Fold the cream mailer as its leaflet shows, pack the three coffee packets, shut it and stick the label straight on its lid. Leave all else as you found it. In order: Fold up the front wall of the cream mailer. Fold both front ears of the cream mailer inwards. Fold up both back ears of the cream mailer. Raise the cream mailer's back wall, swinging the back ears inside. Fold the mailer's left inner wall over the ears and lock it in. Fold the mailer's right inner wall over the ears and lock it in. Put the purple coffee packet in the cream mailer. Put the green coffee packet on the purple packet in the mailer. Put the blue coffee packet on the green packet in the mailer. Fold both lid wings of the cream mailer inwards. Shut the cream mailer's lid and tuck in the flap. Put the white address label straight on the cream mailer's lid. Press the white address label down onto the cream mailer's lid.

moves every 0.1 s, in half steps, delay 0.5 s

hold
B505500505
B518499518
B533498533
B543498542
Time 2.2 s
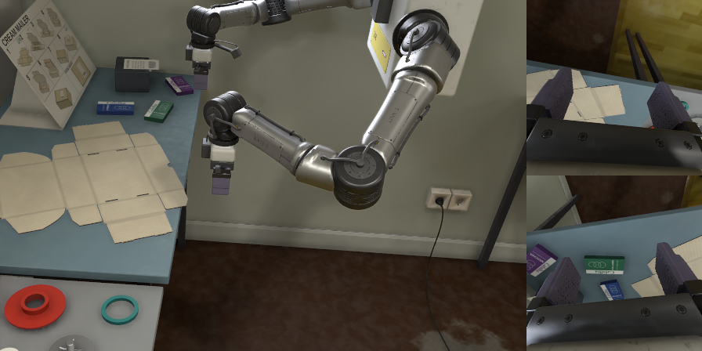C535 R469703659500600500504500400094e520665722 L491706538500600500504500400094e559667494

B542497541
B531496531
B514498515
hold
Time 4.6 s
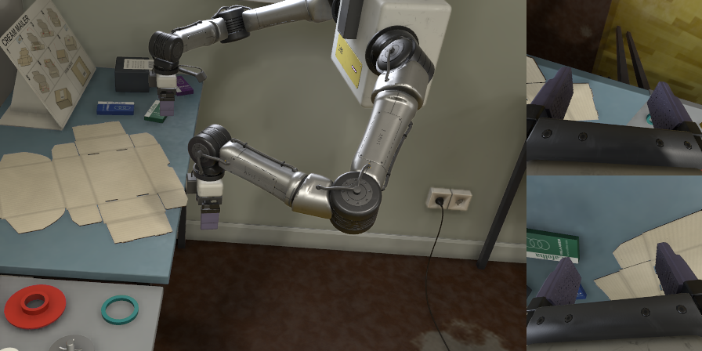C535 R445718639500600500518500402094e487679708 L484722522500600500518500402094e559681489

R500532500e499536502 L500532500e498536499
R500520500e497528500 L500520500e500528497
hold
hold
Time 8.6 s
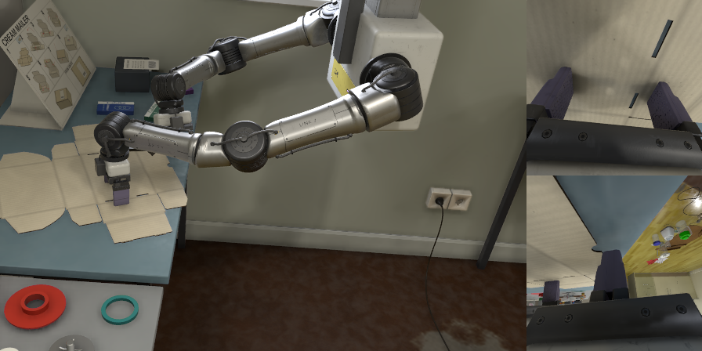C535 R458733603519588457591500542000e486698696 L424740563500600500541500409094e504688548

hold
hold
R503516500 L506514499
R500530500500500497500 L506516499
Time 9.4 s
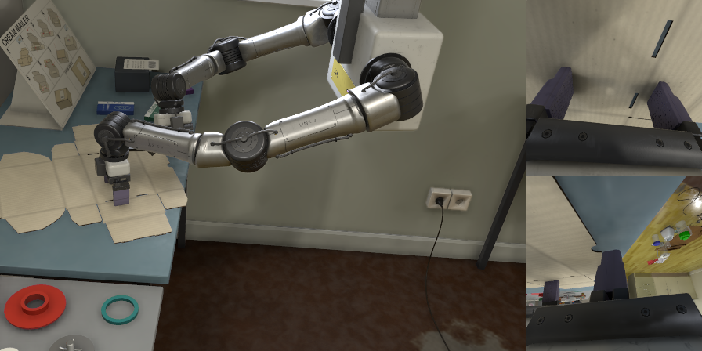C535 R458733604519588457591500541000e486698696 L424740563500600500541500409094e504688548

R485506493
R482506491
R485500493
R491492495
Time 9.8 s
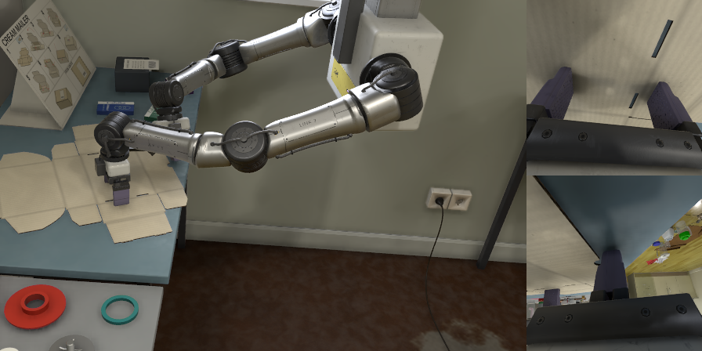C535 R457738603520588457591499541000e487700695 L424740563500600500541500409094e504688548

R494480495
R494470495
R491464493
R485458490
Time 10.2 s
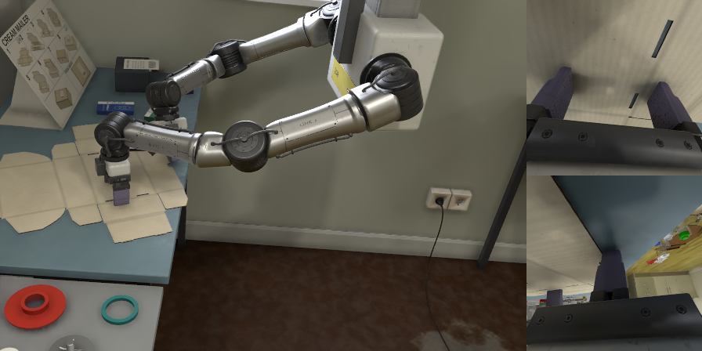C535 R455738603521588458591498541000e487700693 L424740563500600500541500409094e504688548

R477454487
R470454484
R461460479
R453468475
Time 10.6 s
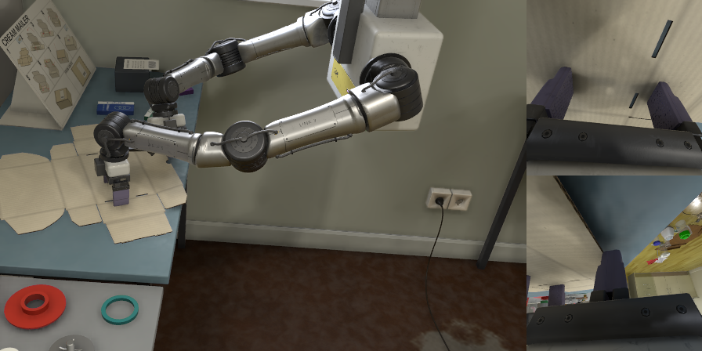C535 R454735602521588458591498541000e486698692 L424740562500600500542500409094e504688548

R448480472
R446496472
R447510473
R450520476
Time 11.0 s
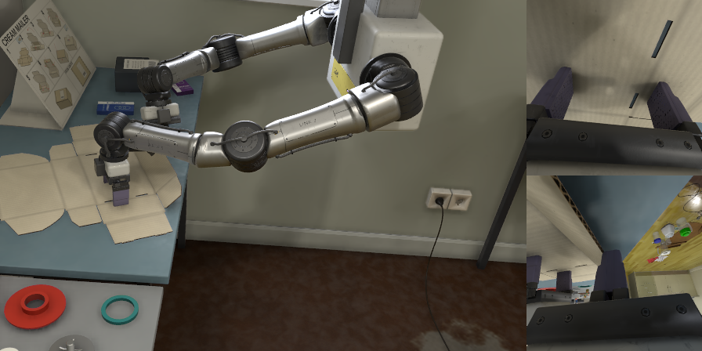C535 R449725600521588458591498541000e483693689 L423740562499600500543500410094e504688548

R457526481
R467530487
R479528491
R488522496
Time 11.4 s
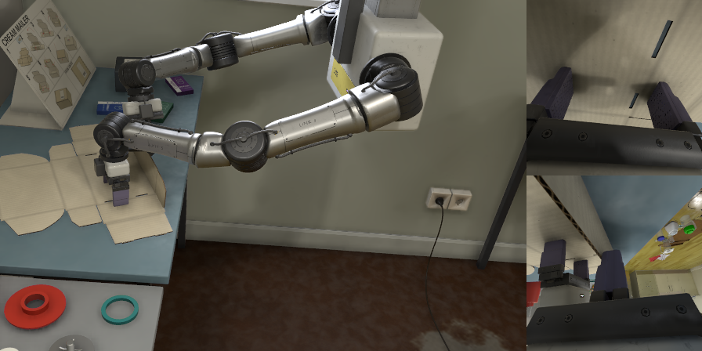C535 R437722594521588457591499542000e480687678 L423740562500600500543500410094e504688548

R496516499
R503508502
R514494508
R527482514500500500500e491506549
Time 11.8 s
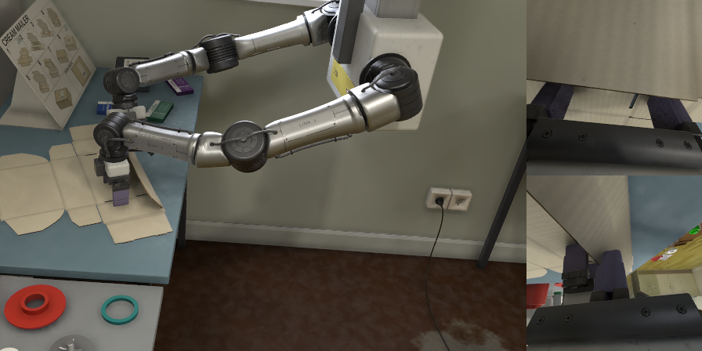C535 R428726590520588457591499542000e481684665 L423740562500600500543500410094e504688548

R544474522
R556474526
R562478529
R560484527
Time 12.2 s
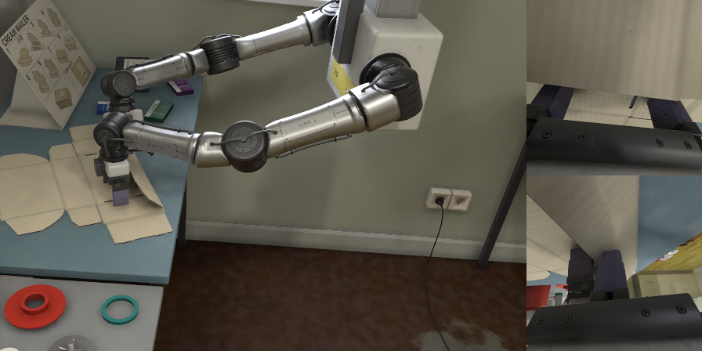C535 R427727590520588457591500541000e481683661 L423740562500600500543500410094e504688548

R554484525
R547482522
R532488515
hold
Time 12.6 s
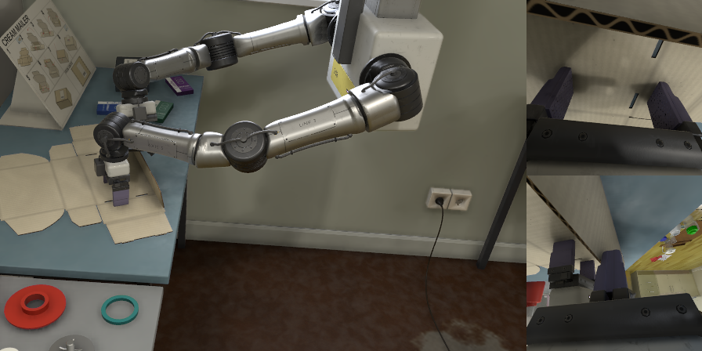C535 R436722594520588457591500541000e480686674 L424740562500600500542500409094e504689548

hold
hold
R502494501501516498500 L507502501498494499500
R499486502502530497540 L507490501497488500500
